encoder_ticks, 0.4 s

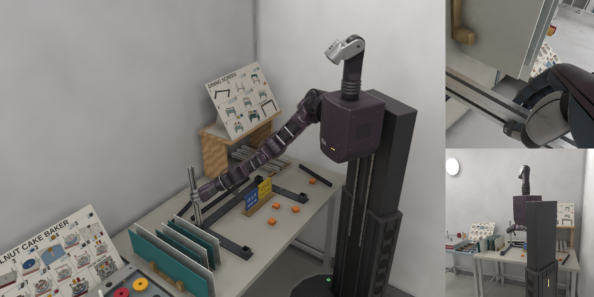R joints 22 30 -35 90 -17 -51 -15, 590 -252 186, 51 -73 -46, 78 62 -12, 16, tips 13 26 104, 17 55 105, 4 54 105, -11 52 102, -24 52 91. Torso joints 842. Base. Camera 848 1032 1157, -25 -83 -50, -94 33 -7
2297,2390,1645,3071,1853,1473,1876,16,13,26,104,17,55,105,4,54,105,-11,52,102,-24,52,91,842,0,0,2048

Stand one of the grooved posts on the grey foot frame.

2277,2385,1650,3074,1818,1485,1897,1,15,54,91,17,39,99,3,48,103,-10,49,101,-24,51,91,842,0,0,2048
